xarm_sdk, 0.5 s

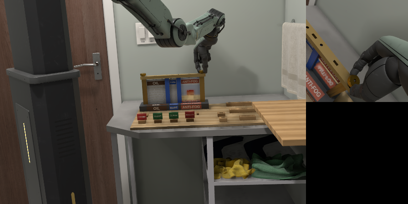R 734 341 197, 1 0 -100, 33 94 0, 7, tips 13 37 149, 28 73 150, 8 54 84, -13 50 75. Base. Camera -390 -937 444, 53 82 -23, 83 -56 -7
arm.set_servo_cartesian([734.2, 341.5, 197.3, -179.9, 0.6, 160.5])
arm.set_gripper_position(52)
arm.move_thumb(12.9, 36.9, 149.1)
arm.move_index(28.0, 72.7, 150.1)
arm.move_middle(8.1, 53.6, 84.2)
arm.move_ring(-13.5, 50.4, 75.0)
base.move(0.0, 0.0, 0.0)

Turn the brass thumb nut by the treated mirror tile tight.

arm.set_servo_cartesian([733.5, 341.3, 197.6, -179.9, 0.6, 160.4])
arm.set_gripper_position(99)
arm.move_thumb(22.1, 31.7, 148.7)
arm.move_index(20.6, 79.0, 150.3)
arm.move_middle(8.1, 53.6, 83.5)
arm.move_ring(-13.5, 50.4, 75.1)
